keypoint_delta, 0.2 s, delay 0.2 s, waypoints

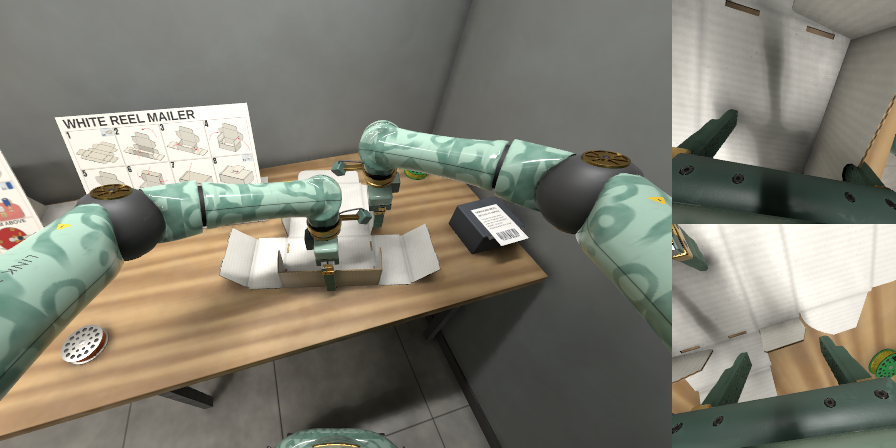R 99 479 460, 8 98 21, -2 -20 98, 84. L -13 548 336, 7 99 -8, 4 -8 -100, 109. Base. Head 0 50. Camera 568, 0 76 64, 100 0 0

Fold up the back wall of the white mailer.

R500548512498500497499502498 L499511504502492486504504494 B500500500 E501500
